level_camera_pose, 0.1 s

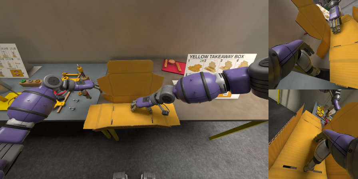R 45 525 264, -4 100 2, -98 -4 19, 96, tips 16 -14 121, 21 106 124, 4 106 126, -13 107 121. L -256 470 357, 18 98 11, -82 21 -53, 62, tips 15 -8 124, 21 -85 126, 4 -85 125, -13 -86 122. Base. Head -1 50. Camera 1320, 0 76 65, 100 0 0
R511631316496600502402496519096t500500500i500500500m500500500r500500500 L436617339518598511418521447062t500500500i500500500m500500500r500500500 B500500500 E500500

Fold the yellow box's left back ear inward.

R512635315496600501402496520090t503507502m499491502 L442624340517598505417517447062
